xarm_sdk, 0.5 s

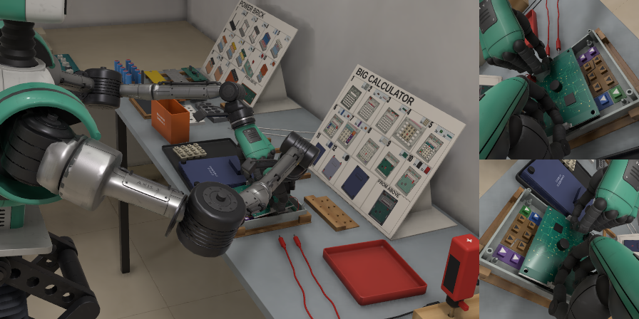R 572 -69 845, 8 -1 -100, 11 99 0, 0, tips 17 38 105, 20 53 109, 6 45 63, -10 43 56, -22 42 51. L 572 58 847, 9 2 -100, -12 99 1, 0, tips 17 -38 106, 19 -53 108, 7 -45 63, -10 -43 56, -22 -42 51. Base. Camera -77 -1232 1618, 39 81 -44, 91 -41 5
right.set_servo_cartesian([572.4, -69.2, 845.0, -179.8, 4.8, 173.5])
right.set_gripper_position(0)
right.move_thumb(16.6, 38.4, 105.4)
right.move_index(19.8, 52.7, 108.7)
right.move_middle(6.0, 45.4, 63.2)
right.move_ring(-10.2, 42.7, 56.2)
right.move_little(-21.7, 41.7, 50.6)
left.set_servo_cartesian([572.1, 57.9, 846.8, 179.7, 5.1, -173.2])
left.set_gripper_position(0)
left.move_thumb(17.4, -38.4, 106.1)
left.move_index(19.1, -53.0, 108.4)
left.move_middle(6.6, -44.7, 62.7)
left.move_ring(-9.7, -43.0, 56.3)
left.move_little(-22.1, -42.2, 51.1)
base.move(0.0, 0.0, 0.0)

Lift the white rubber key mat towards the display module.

right.set_servo_cartesian([610.7, -69.6, 844.2, -179.9, 8.8, 173.7])
right.move_thumb(20.5, 49.4, 99.3)
right.move_index(21.3, 40.3, 100.2)
right.move_ring(-10.4, 43.0, 56.7)
right.move_little(-21.2, 41.7, 50.4)
left.set_servo_cartesian([610.2, 58.3, 846.0, 180.3, 9.0, -173.0])
left.move_thumb(19.4, -49.7, 99.4)
left.move_index(21.2, -41.7, 100.8)
left.move_middle(6.6, -44.7, 63.4)
left.move_ring(-9.8, -43.2, 56.2)
left.move_little(-21.8, -42.3, 51.0)
base.move(0.1, 0.0, 0.0)
